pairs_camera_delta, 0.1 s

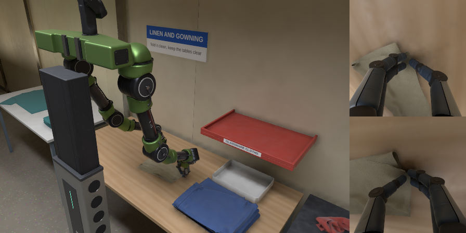R 54 378 1743, 0 78 62, 76 40 -51, 4, tips 0 -11 146, 12 8 147, -12 12 147. L -126 291 1926, -21 92 33, 87 2 49, 4, tips 0 11 145, 12 -10 147, -12 -9 147. Base. Camera 1107, 1 -90 -43

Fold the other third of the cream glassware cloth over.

R: position x=-3 y=+0 z=+3 rotation rx=+0.7 ry=+0.0 rz=+0.1 grip=-3 thumb thumb_x=+0 thumb_y=+5 thumb_z=+0 index index_x=+0 index_y=-6 index_z=+0 middle middle_x=+0 middle_y=-5 middle_z=+0 | L: position x=-4 y=+0 z=-1 rotation rx=-0.9 ry=-0.6 rz=+1.3 grip=-4 thumb thumb_x=+0 thumb_y=-4 thumb_z=+1 index index_x=+0 index_y=+6 index_z=+0 middle middle_x=+0 middle_y=+6 middle_z=+0 | base forward=+0 left=+0 turn_left=+0.0
